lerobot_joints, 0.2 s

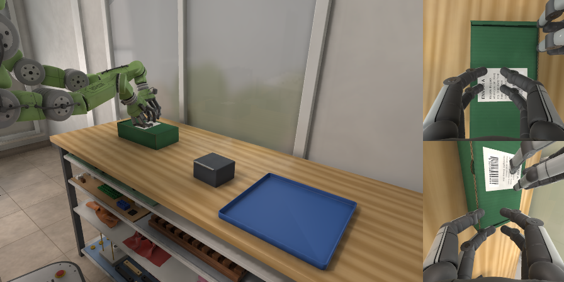R joints -30 -9 77 33 14 -78 36, 616 71 126, 56 17 -81, 77 23 59, 26, tips 18 -23 147, 18 19 147, -18 21 146, -18 -3 146. L joints 6 39 22 40 63 -120 54, 685 170 113, 11 -36 -93, -96 -27 -1, 22, tips 19 19 147, 18 -19 147, -18 -27 148, -18 21 147. Torso joints 733. Base. Camera 95 -1063 508, 58 73 -36, 79 -61 3
{"right_j1.pos": -29.7, "right_j2.pos": -8.8, "right_j3.pos": 77.2, "right_j4.pos": 33.1, "right_j5.pos": 13.9, "right_j6.pos": -78.0, "right_j7.pos": 35.8, "right_grip.pos": 21, "right_thumb_x.pos": 18.1, "right_thumb_y.pos": -22.9, "right_thumb_z.pos": 146.7, "right_index_x.pos": 18.4, "right_index_y.pos": 19.2, "right_index_z.pos": 146.9, "right_middle_x.pos": -18.4, "right_middle_y.pos": 21.0, "right_middle_z.pos": 146.1, "right_ring_x.pos": -18.4, "right_ring_y.pos": -3.5, "right_ring_z.pos": 146.1, "left_j1.pos": 6.1, "left_j2.pos": 39.5, "left_j3.pos": 22.1, "left_j4.pos": 40.3, "left_j5.pos": 62.5, "left_j6.pos": -119.8, "left_j7.pos": 53.8, "left_grip.pos": 17, "left_thumb_x.pos": 18.8, "left_thumb_y.pos": 18.9, "left_thumb_z.pos": 147.0, "left_index_x.pos": 18.4, "left_index_y.pos": -18.9, "left_index_z.pos": 146.7, "left_middle_x.pos": -18.4, "left_middle_y.pos": -26.9, "left_middle_z.pos": 147.8, "left_ring_x.pos": -18.4, "left_ring_y.pos": 20.7, "left_ring_z.pos": 146.6, "t1.pos": 732.9, "forward.pos": 0.0, "left.pos": 0.0, "turn_left.pos": 0.0}

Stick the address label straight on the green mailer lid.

{"right_j1.pos": -24.6, "right_j2.pos": 0.1, "right_j3.pos": 75.3, "right_j4.pos": 26.2, "right_j5.pos": 20.4, "right_j6.pos": -85.2, "right_j7.pos": 32.5, "right_grip.pos": 21, "right_thumb_x.pos": 18.1, "right_thumb_y.pos": -23.1, "right_thumb_z.pos": 146.7, "right_index_x.pos": 18.4, "right_index_y.pos": 19.3, "right_index_z.pos": 146.8, "right_middle_x.pos": -18.4, "right_middle_y.pos": 21.0, "right_middle_z.pos": 146.2, "right_ring_x.pos": -18.4, "right_ring_y.pos": -2.6, "right_ring_z.pos": 145.7, "left_j1.pos": 5.8, "left_j2.pos": 34.3, "left_j3.pos": 26.5, "left_j4.pos": 43.3, "left_j5.pos": 64.7, "left_j6.pos": -123.2, "left_j7.pos": 56.9, "left_grip.pos": 18, "left_thumb_x.pos": 18.8, "left_thumb_y.pos": 19.0, "left_thumb_z.pos": 147.0, "left_index_x.pos": 18.4, "left_index_y.pos": -19.5, "left_index_z.pos": 146.7, "left_middle_x.pos": -18.4, "left_middle_y.pos": -19.1, "left_middle_z.pos": 146.9, "left_ring_x.pos": -18.4, "left_ring_y.pos": 19.4, "left_ring_z.pos": 146.5, "t1.pos": 733.0, "forward.pos": -0.2, "left.pos": 0.0, "turn_left.pos": 0.0}
